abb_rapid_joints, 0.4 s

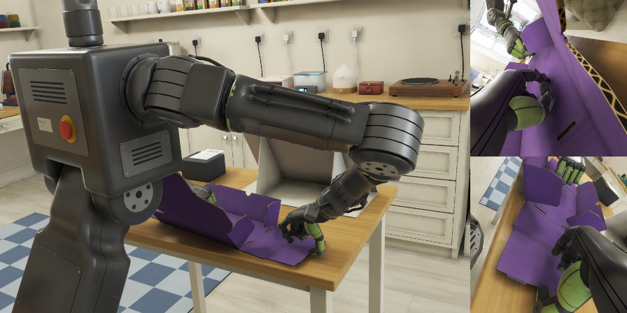R joints 60 66 -100 102 123 -32 -82, 355 -222 807, 3 12 -99, 10 99 13, 32, tips 16 14 108, 16 78 108, 6 43 74, -10 40 66, -22 39 59. L joints 32 51 -74 104 106 -25 -90, 348 73 794, 28 -35 -90, 13 94 -32, 0, tips 33 -78 95, 29 -109 122, 5 -40 64, -10 -38 59, -22 -37 54. Torso joints 474. Base. Camera -434 -757 1335, 71 64 -29, 65 -75 -8
T_ROB_R: MoveAbsJ [59.9,66.1,-100.1,101.8,122.7,-32.4,-82.4], vmax, fine, tool0;
T_ROB_R: g_MoveTo 31.7;
T_ROB_R: Set_thumb [15.6,14.1,108.0];
T_ROB_R: Set_index [16.3,78.2,107.8];
T_ROB_R: Set_middle [6.1,43.5,74.5];
T_ROB_R: Set_ring [-9.8,39.9,66.0];
T_ROB_R: Set_little [-21.5,39.0,59.5];
T_ROB_L: MoveAbsJ [32.0,51.3,-74.1,104.3,105.6,-24.8,-90.0], vmax, fine, tool0;
T_ROB_L: g_MoveTo 0.0;
T_ROB_L: Set_thumb [33.0,-78.5,94.6];
T_ROB_L: Set_index [28.7,-108.8,121.6];
T_ROB_L: Set_middle [5.5,-40.4,64.2];
T_ROB_L: Set_ring [-9.7,-37.5,58.6];
T_ROB_L: Set_little [-21.6,-37.5,54.4];
Set_torso [474.1];
Set_base [0.0,0.0,0.0];

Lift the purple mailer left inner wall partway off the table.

T_ROB_R: MoveAbsJ [60.2,66.0,-100.1,102.2,122.5,-32.3,-81.7], vmax, fine, tool0;
T_ROB_R: g_MoveTo 26.9;
T_ROB_R: Set_thumb [16.2,18.5,105.9];
T_ROB_R: Set_index [16.3,78.3,107.9];
T_ROB_R: Set_middle [6.1,43.5,74.6];
T_ROB_R: Set_ring [-9.8,40.0,66.3];
T_ROB_R: Set_little [-21.6,39.1,59.8];
T_ROB_L: MoveAbsJ [33.2,51.1,-76.1,104.0,102.2,-24.1,-87.0], vmax, fine, tool0;
T_ROB_L: Set_thumb [32.9,-78.6,94.7];
T_ROB_L: Set_index [30.7,-98.6,124.6];
T_ROB_L: Set_middle [5.4,-40.4,64.1];
T_ROB_L: Set_ring [-9.8,-37.6,58.5];
T_ROB_L: Set_little [-21.7,-37.6,55.3];
Set_base [0.0,0.1,0.0];
